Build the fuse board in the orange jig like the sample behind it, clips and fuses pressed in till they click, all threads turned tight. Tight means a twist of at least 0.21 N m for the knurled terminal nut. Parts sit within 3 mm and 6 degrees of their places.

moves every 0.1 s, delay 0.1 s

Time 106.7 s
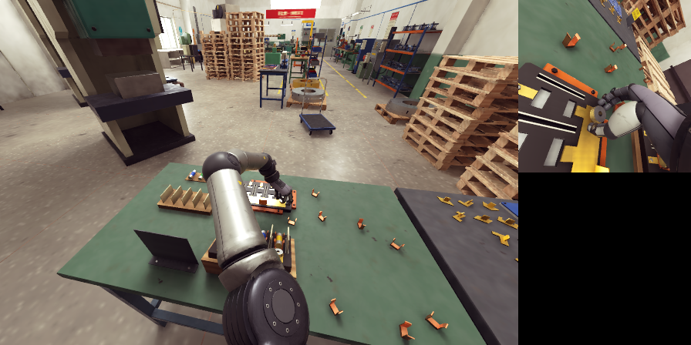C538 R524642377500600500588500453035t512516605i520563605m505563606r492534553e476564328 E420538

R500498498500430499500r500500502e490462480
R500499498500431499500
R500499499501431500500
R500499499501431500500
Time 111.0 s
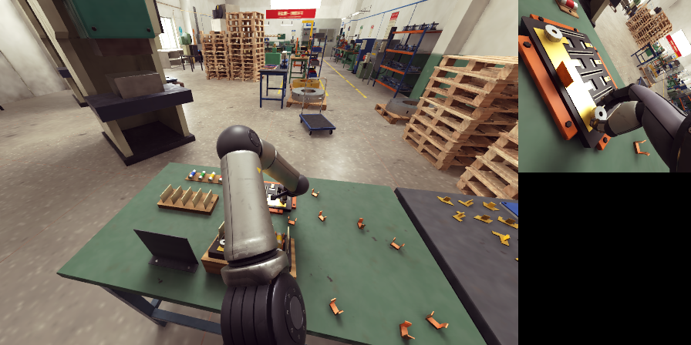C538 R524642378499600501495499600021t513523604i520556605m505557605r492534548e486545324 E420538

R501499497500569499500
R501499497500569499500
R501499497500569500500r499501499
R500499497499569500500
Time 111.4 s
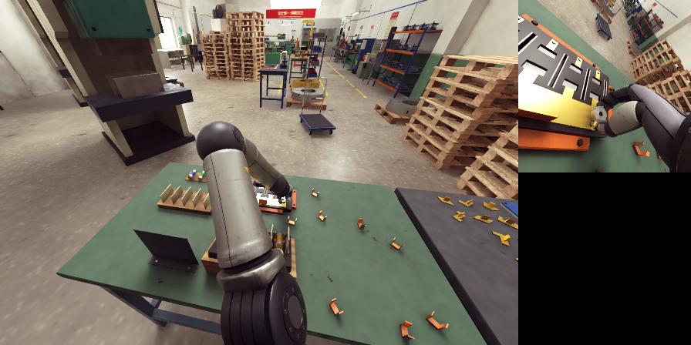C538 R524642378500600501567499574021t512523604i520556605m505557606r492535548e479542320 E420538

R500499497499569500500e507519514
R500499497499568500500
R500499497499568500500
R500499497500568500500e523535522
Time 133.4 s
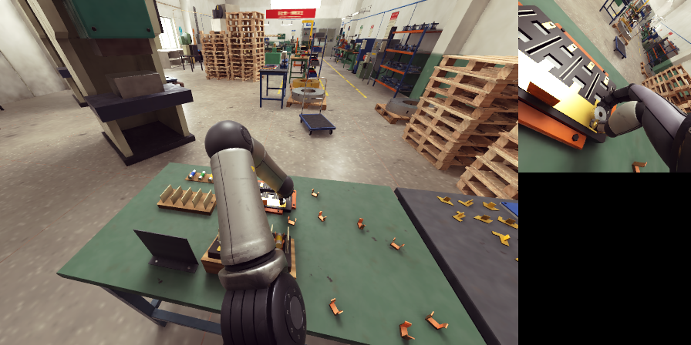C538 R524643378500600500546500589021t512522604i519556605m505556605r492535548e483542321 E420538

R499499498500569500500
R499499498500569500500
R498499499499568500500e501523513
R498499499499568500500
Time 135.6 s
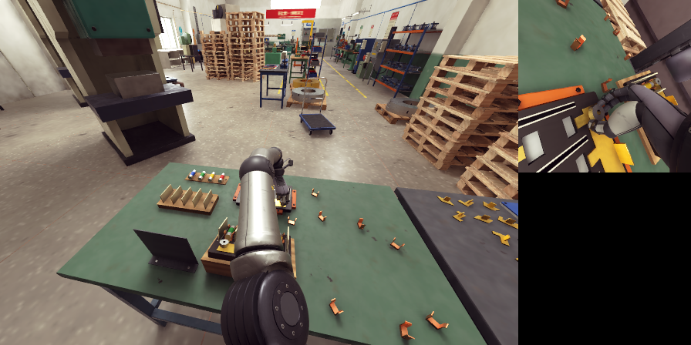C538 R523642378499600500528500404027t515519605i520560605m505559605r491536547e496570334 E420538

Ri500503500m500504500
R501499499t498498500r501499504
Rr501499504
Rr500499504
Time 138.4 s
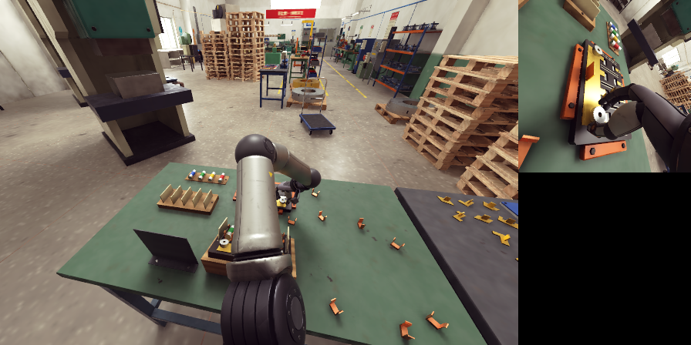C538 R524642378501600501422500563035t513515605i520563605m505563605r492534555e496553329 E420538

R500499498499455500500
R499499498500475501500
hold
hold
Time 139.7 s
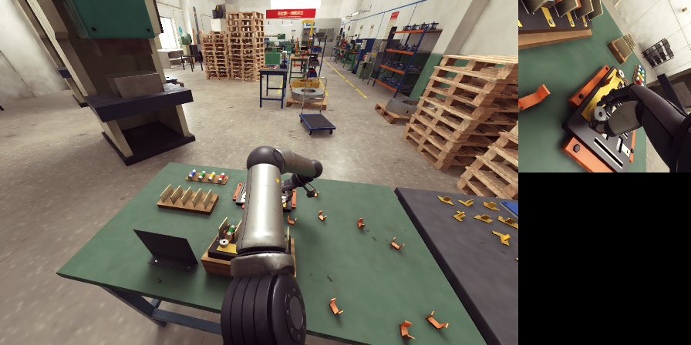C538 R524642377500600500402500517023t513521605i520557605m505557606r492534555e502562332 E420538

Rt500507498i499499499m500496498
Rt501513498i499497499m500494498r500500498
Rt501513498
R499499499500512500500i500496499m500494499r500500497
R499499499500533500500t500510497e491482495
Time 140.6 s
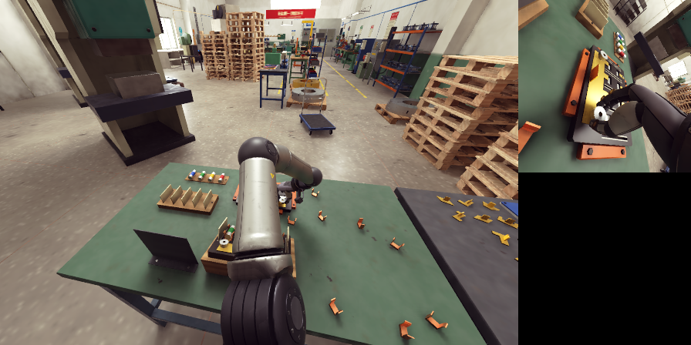C538 R524642378500600501427499568022t513522604i520556605m505557606r492534551e497555330 E420538

R499499499499568500500t501515496i499495498m500493497r500500498e473472483
R499499498500569500500m500492497r500501498
R499499498500569500500i499495499r500501498
R500499498500569500500
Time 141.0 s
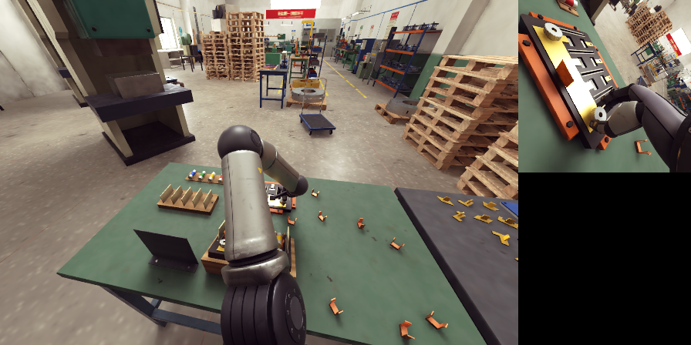C538 R524643378500600501496499600021t512522604i520555604m505556605r492535549e488546325 E420538

R500499498499568500500r500501499
R499499498499568500500
R499499498499568500500
R499499498500569500500
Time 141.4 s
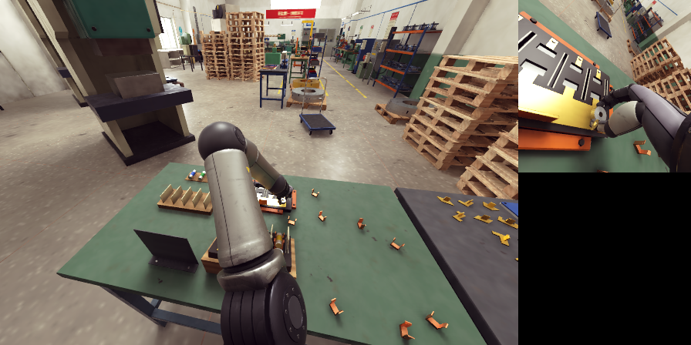C538 R524643378499600500568500573021t512522604i520556605m505556605r492536547e480542321 E420538

R499500498500569500500e499518510
R499500498499569500500
R499499498499568500500
R499499498499568500500e520534522
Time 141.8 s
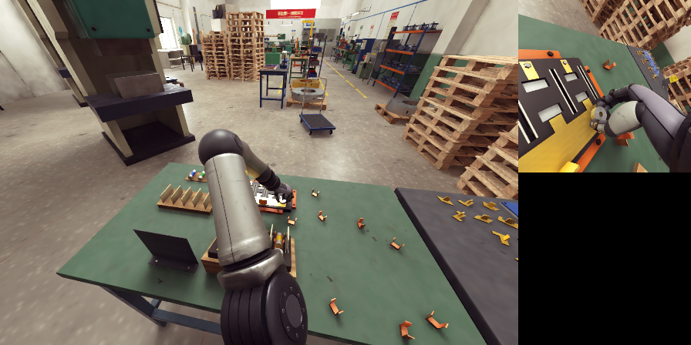C538 R524643378500600501600500503021t512523604i520556605m505557606r492536547e479547323 E420538

R498500498499568500500
R498500498500569500500
R499500498500569501500
R499499498500568501500
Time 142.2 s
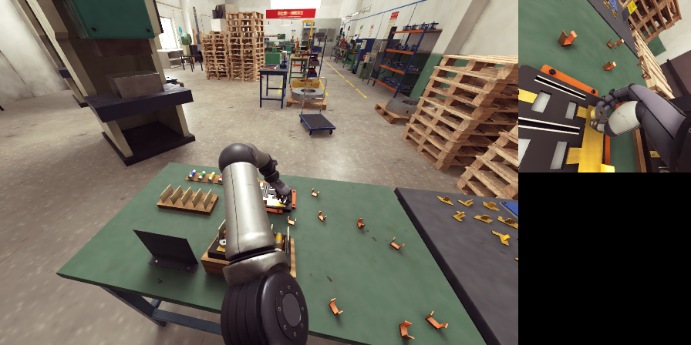C538 R524643378501600501573500431021t513523604i520556605m505557606r492536547e485559330 E420538

R499499498499556501500
R499499498499535500500
R498499498499516500500
hold
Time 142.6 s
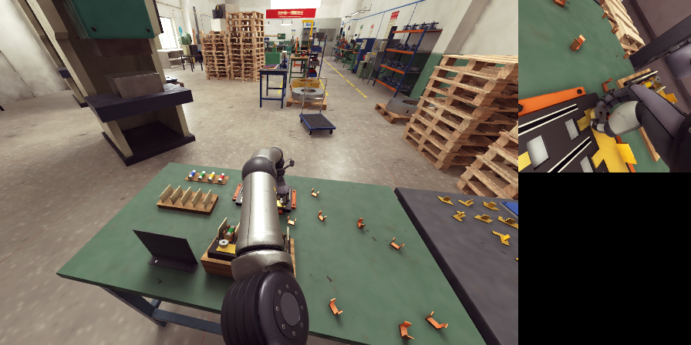C538 R524643378500600500523500403021t513523604i520556605m505557606r492536547e497571334 E420538

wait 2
Rt500510498i499495499m500494498
Rt500503499i500498499m500498499
Rt500499500i500501500m500501500
Rt500498500i500502500m500502500
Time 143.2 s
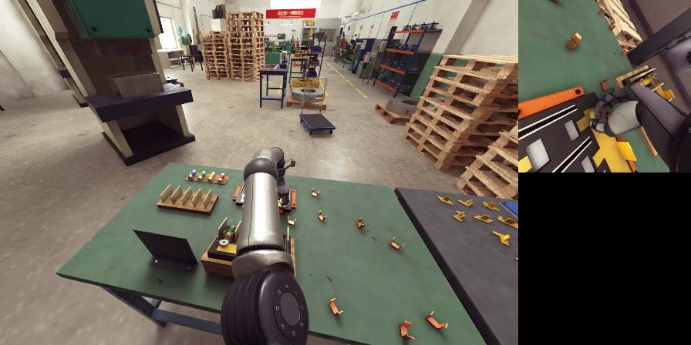C538 R524643378500600500520500402023t514522604i521557605m506557606r492536547e499572334 E420538

Rt499497500i500503500m500503500
Rt499496500i500504500m500504500
Rt499495500i499505500m500505500r500499504
Ri499503500m500503500
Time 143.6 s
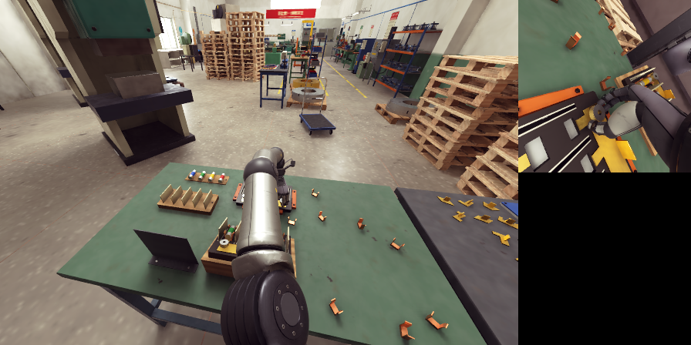C538 R524643378500600500520500402030t514518605i521561605m506561606r492536547e499572334 E420538

R500498499t499498500r500499505
Rr500499504
Rr500499504
hold
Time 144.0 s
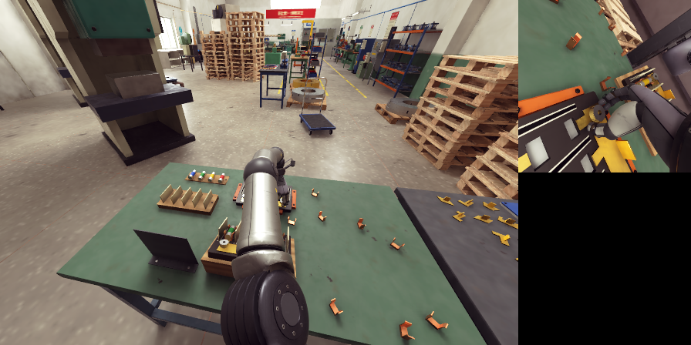C538 R524643378500600500521500402035t513516605i520563605m506563606r492534553e499572334 E420538

R500499498500496500500
R500499498501478500500
R499500498501456500500e470472494
R498500498501439500500
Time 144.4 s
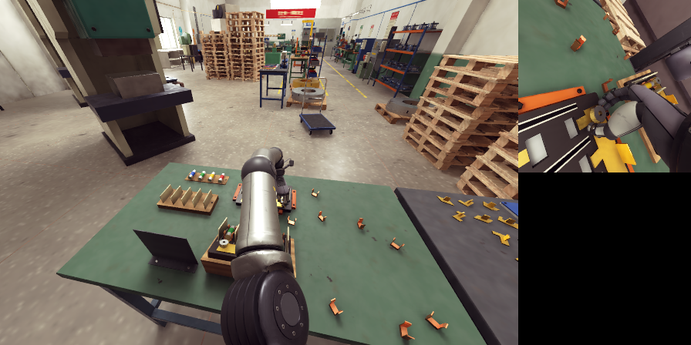C538 R524643378500600500532500405035t513516605i520563605m506563606r492534555e497571334 E420538

R498499498500431500500
R499498498500429499500e463459480
R500498498500429499500
R500499498500429499500
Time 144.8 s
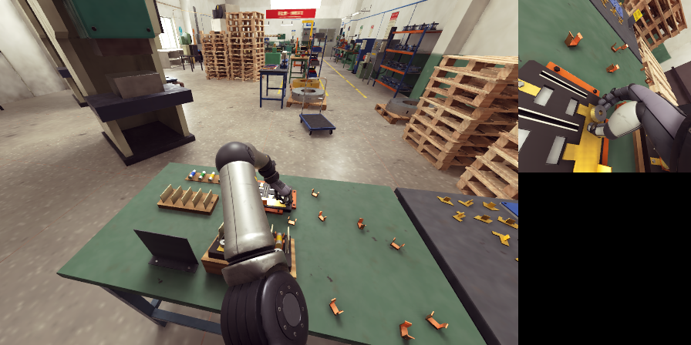C538 R524643378500600501589500454035t513516605i520563605m506563606r492534555e484558329 E420538

R500499498500429499500
R499499498500429500500
R499499498500429500500
R499499498500429500500
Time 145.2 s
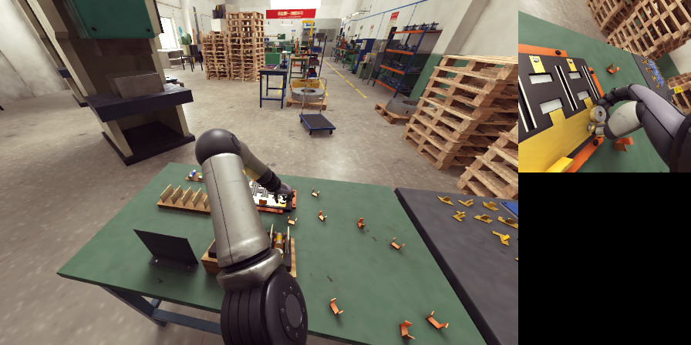C538 R524643378500600500594500534035t513516605i520563605m506563606r492534555e477547322 E420538

R500499498500429500500e514492500
R499499499500429500500
R499500499500430501500
R498500498500430501500
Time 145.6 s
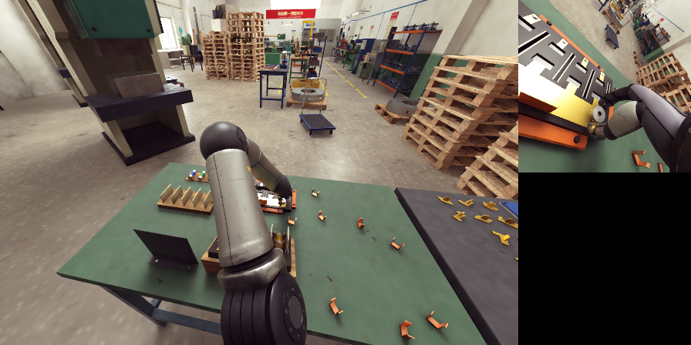C538 R524642378501600500540500592035t513516605i520563605m506563606r492534555e481543321 E420538

R499500498500430501500
R499500498500429501500
R499500498500429501500
R500499499500429500500
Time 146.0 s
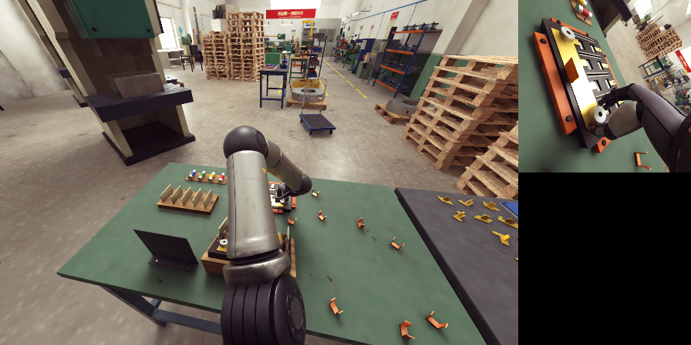C538 R524643378500600500461500592035t513516605i520563605m506563606r492534555e490547326 E420538

R500499498500433500500
R500499498500452500500
hold
hold
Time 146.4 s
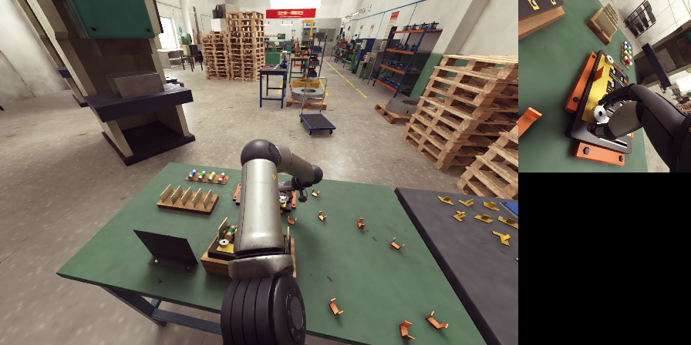C538 R524643377500600500411500546035t513516605i520563605m506563606r492534555e498557331 E420538

R498499499500498500500
R499499499
hold
hold
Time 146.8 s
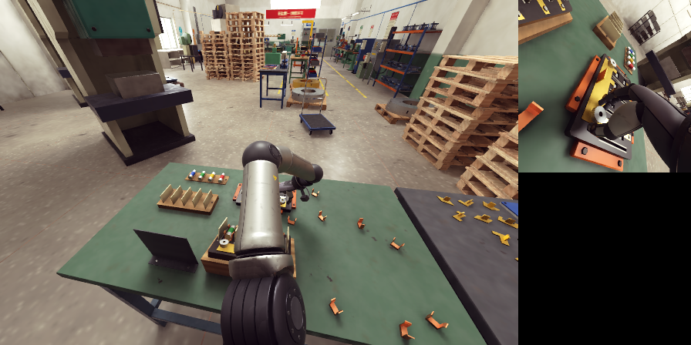C538 R524643377500600500409500542035t513516605i520563605m506563606r492534555e499558331 E420538

Rt500505500i500495500m500494500
hold
Rt500505500i500495500m500494500
Rt500504500i500495500
Rt500504500i500495500m500499499
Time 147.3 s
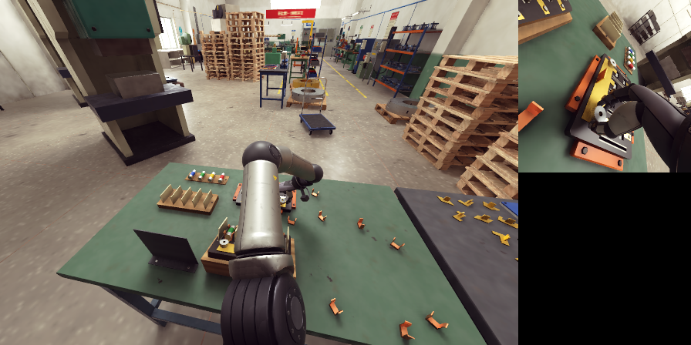C538 R524643377500600500409500542026t513520605i520559605m506559606r492534555e499558331 E420538

Rt500499500i500497500
Rt500510497i499495498m499493497r500500499
Rt502521493i499490497m499488496r500500497
hold
Ri499490497
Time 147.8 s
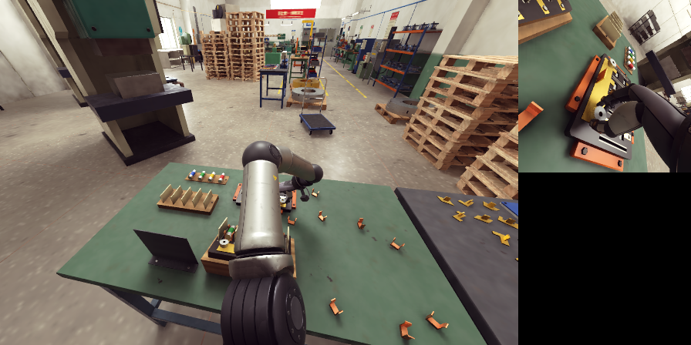C538 R524643377500600500409500542020t513523604i520556605m505556605r492534553e499558331 E420538

R499499499500512500500t501520493m500489496r500500498
R499499499500533500500r500500498e491483494
R499499499500553500500t501521493i498489497r500500498
R499499499500564500500m499488496r500500498
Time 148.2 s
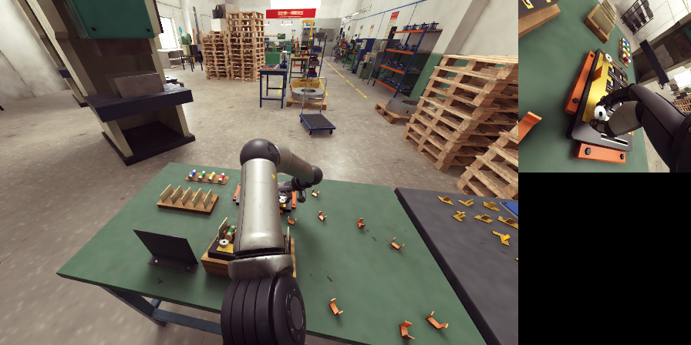C538 R524643377500600500420500559020t513523604i521555605m505556605r492534551e498556331 E420538

R499499498500568500500t503523491i498489496r500500498e475470484
R499499498500569500500t503526490i498488496m499487495r500501498
R499499498500569500500t504528488i498487495m500486494
R499499498500569500500r500501499
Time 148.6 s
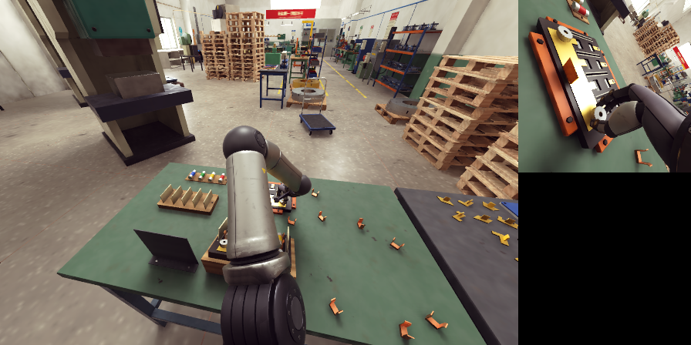C538 R524643378500600500484500599019t512523604i520555605m504556605r492534549e490547326 E420538

R499499498500569500500r500501499
R499499498500569500500
R499499498500569500500
R499499498500569500500
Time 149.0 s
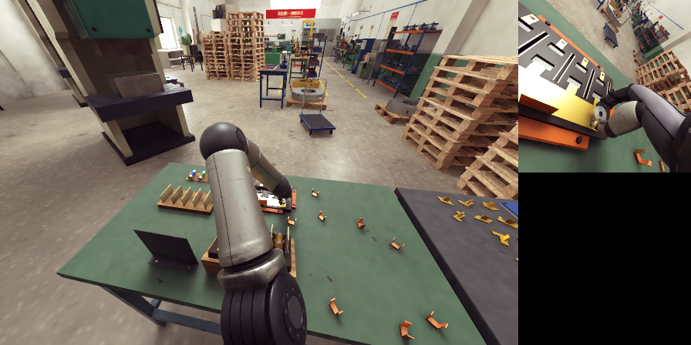C538 R524643378500600501559499581019t512524604i521555605m505556605r492535547e481543321 E420538

R499499499500569500500e496514507
R499499499500569501500
R499499499500569501500
R499499499499569500500
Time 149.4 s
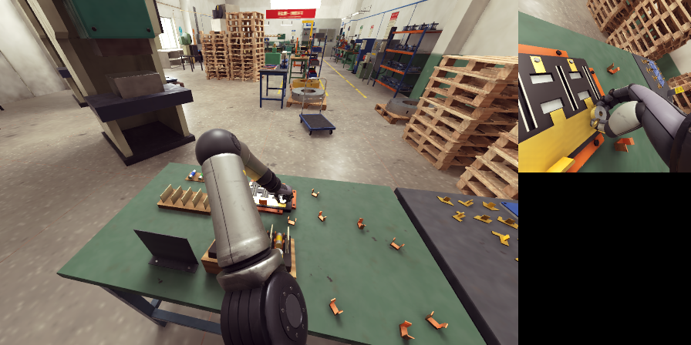C538 R524643378500600501599500515019t512524604i521555605m505556605r492536547e477547322 E420538

R499499499499569500500
R499499499499569500500e532540522
R499499498500569501500
R499499498500569501500t505526489i497485495r500501499
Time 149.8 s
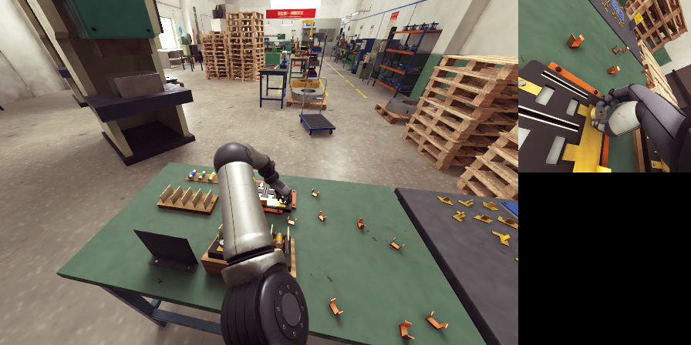C538 R524643378500600501580500440019t511524604i521555605m505557605r492536547e483558329 E420538

R499498498500557501500
R498498498499536500500
Rt511526489i496486495
hold
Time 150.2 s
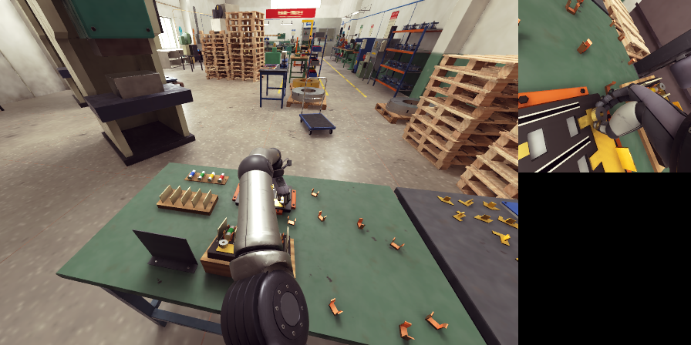C538 R524643378500600500533500405018t506525603i522553605m506557606r492536547e495569333 E420538

R497498497
Rt514527489m499484493
hold
Rt512521493i497490497m499488496
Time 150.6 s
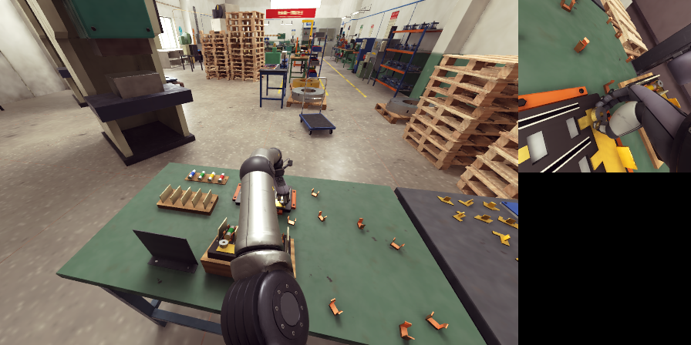C538 R524643378500600500531500405018t507524603i521554605m506557605r492536546e496570333 E420538

R499499498t504507498i499496499m499496499
R499499499t499500500i500501500m500501500
R500499499t499498500i500502500m500502500
Rt500497500i500503500m500503500
R499498498t500496500i500503500m500504500
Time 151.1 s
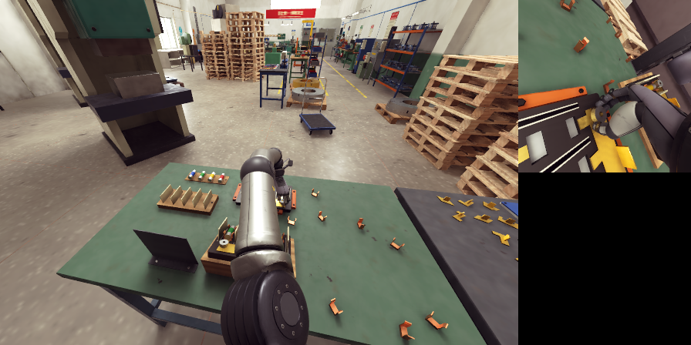C538 R524643378500600500530500405023t506522604i522556605m506559606r492536546e497571334 E420538

R498496498t503491501i499510500m500508500r500499504
R498490498t504492501i498509500m500505500r500497505
R499485498t505495500i498505500r500498506
R499482498t503498500m499500499r500499505
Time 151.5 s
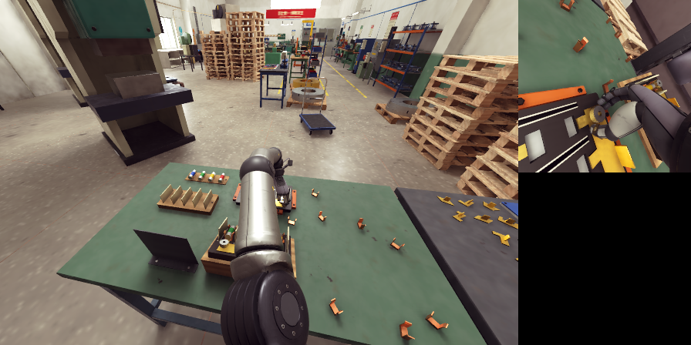C538 R524642378500600500531500405038t509515604i521565605m506566606r492535550e496570334 E420538

R500483498t502500500
R499487498r500500502
R500493499
Rt501500500r500500501
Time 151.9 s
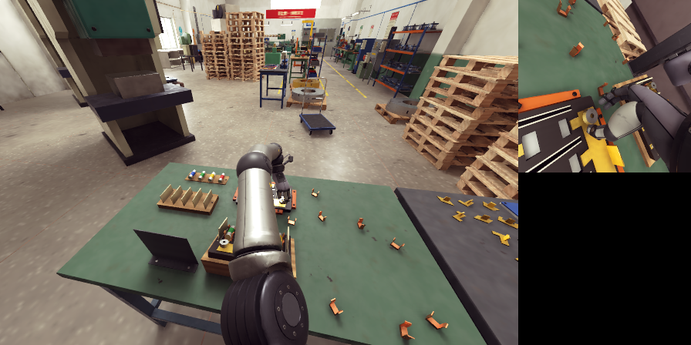C538 R524637378500600500531500405040t512513604i520565605m505565605r492534555e495567333 E420538

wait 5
R500499498
hold
hold
R499499498
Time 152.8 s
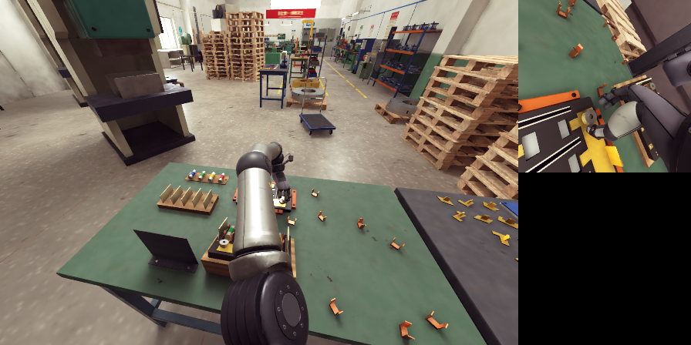C538 R524636378500600500531500405040t513513604i520565605m505565605r492534555e495566333 E420538

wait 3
Rt500499500i500502500
Rt500494501i498507501m500492497
Rt500486501i496515501m499477482
Rt500481499i495519499m500473466
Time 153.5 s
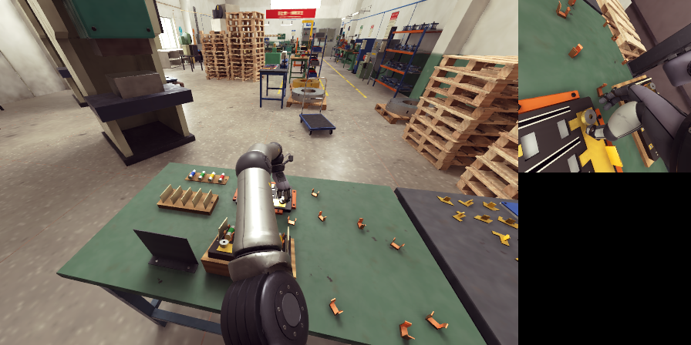C538 R524636378500600500531500405043t512510605i519570606m505560603r492534555e495566333 E420538

Rt500483498i494516497m501482468
Rm501494477
Ri498503499m500498491
Rm500499495
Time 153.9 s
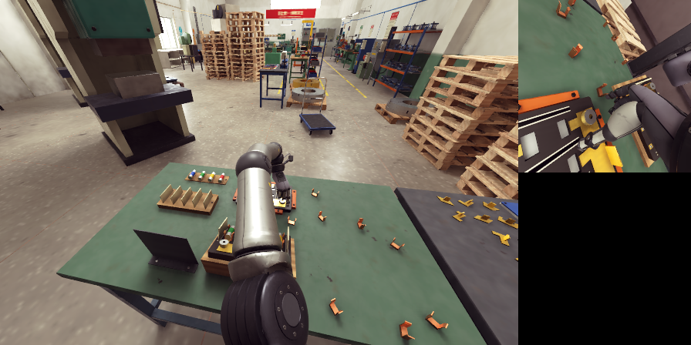C538 R524636378500600500531500405060t512490603i513589604m505537566r492534555e495566333 E420538

Rm500500498
hold
R501497495500495500500t500513501i500492501
R503494487500487500500t500516501i500489501
R506489478500477500500t500514501i500488501e474465487
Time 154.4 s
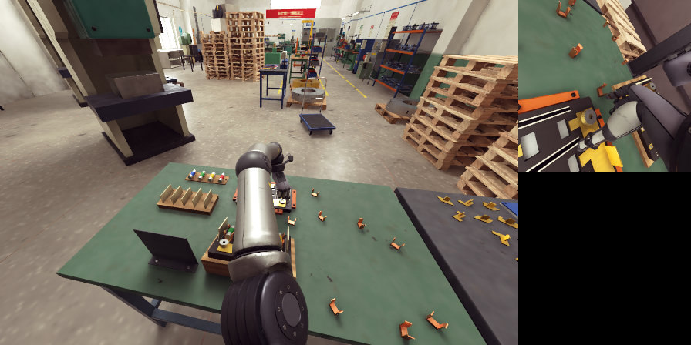C538 R524636377500600500532500405056t512493604i513586605m505536563r492534555e494566333 E420538

R509485470500468500500t500512500i500487500e468455480
R510483466500463500500t500506500i500488500
R511483464500460500500t500505500i500495500
R511483463500460500500t500499500
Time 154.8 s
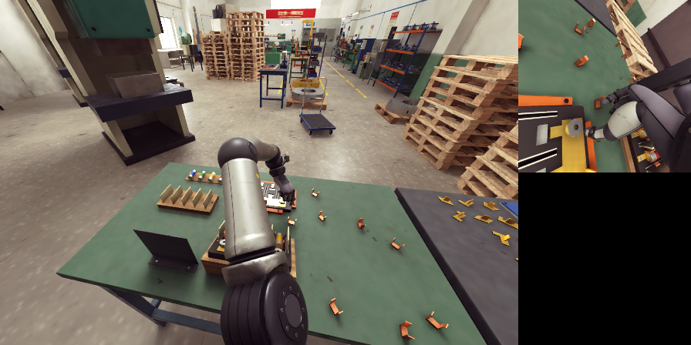C538 R526633370500600500559500420031t512510605i513569605m505537563r492534555e485553327 E420538

R511484463500460500500t501514498i501487498m500500498r500500499
R509492468500466499500t500501500i500497500m500500499r499500500
R507506477500476499500t501514498i501486498r500500499
R503514487500487499500t500496501i500505501m500500501r500500501
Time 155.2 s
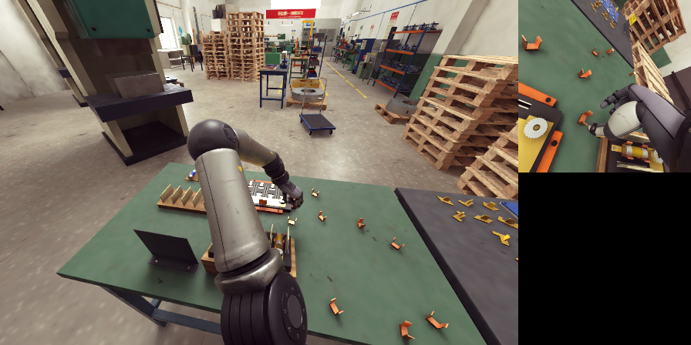C538 R530628358500600501589501454019t513517604i513561605m505537562r492534555e476539317 E420538

R501513495t500496500
Ri499508501
hold
hold
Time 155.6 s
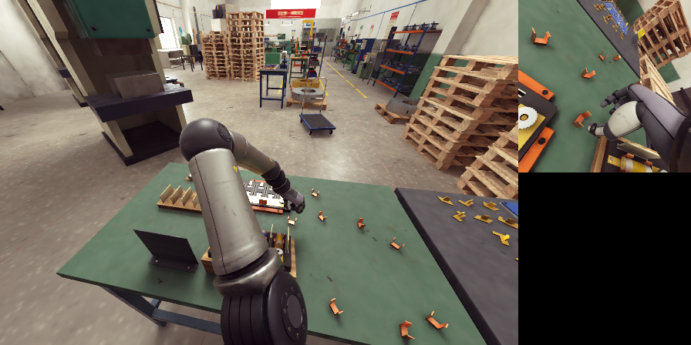C538 R531632355500600500593500464024t513514604i513565606m505536562r492534556e474539316 E420538

hold
R501510497e505504505
R501521496500501500500
R501530495
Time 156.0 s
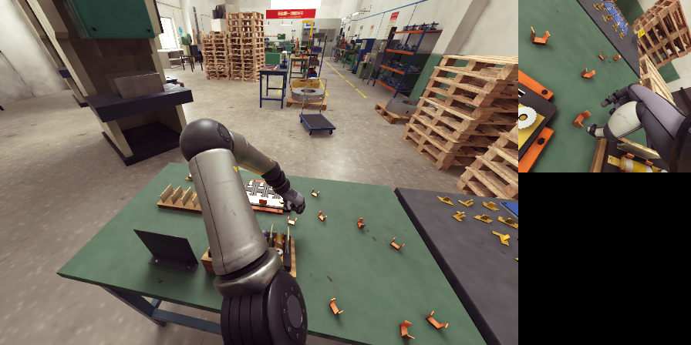C538 R531632355500600501593500464025t513513604i513566606m505537562r492534556e474539316 E420538

R501533497
R500530498
R500524498
R499514499
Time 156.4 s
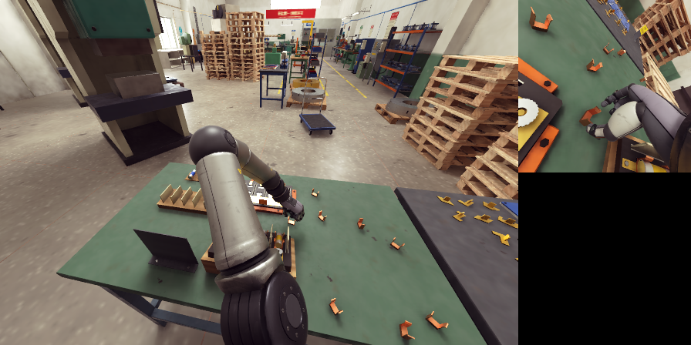C538 R531643354500600500593500463025t513513604i513566606m505537562r492534556e476545320 E420538

hold
hold
R500500499
hold
hold
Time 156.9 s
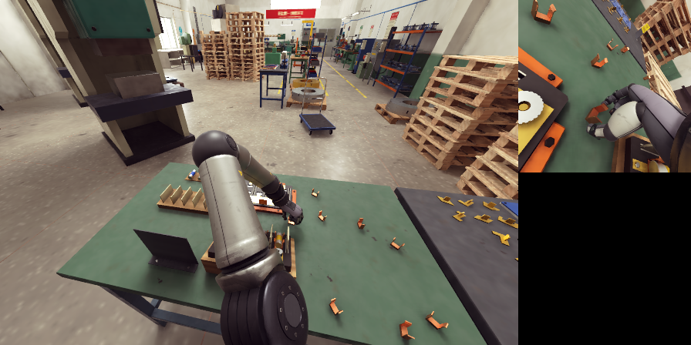C538 R531646354500600500593500463025t513513604i513566606m505537562r492534556e476548322 E420538

hold
Rt500505500i500495499
Ri500494499
Rt500505500i500495500
Rt500504500i500496500
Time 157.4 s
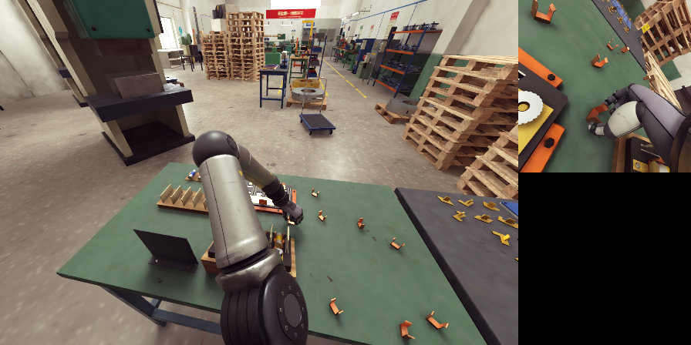C538 R532647354500600500593500463019t513517604i513561605m505536562r492534556e476548322 E420538

Rt500503500i500496500
Rt500503500i500496500
Rt500503500i500496500
Rt499500500i500499500
Rt500504499i501496499m500500499r500500499
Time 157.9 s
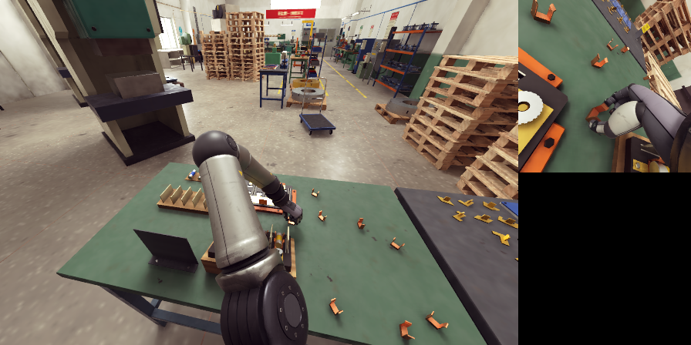C538 R531646354500600500593500463014t513520604i513558605m505536562r492534556e476548322 E420538

Rt500508498i501492498m500500497r500500497
Rt501511497i501490497
Rm500500497
Rt501510498i501490498m500500497r500500498
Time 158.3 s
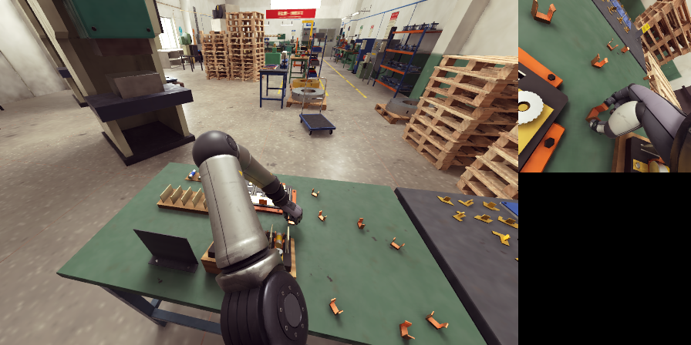C538 R531646354500600500593500463012t513522604i513557605m505537560r492534554e476548322 E420538

Rr500500498
Rt501510498m500500497r500500498
Rr500500498
hold
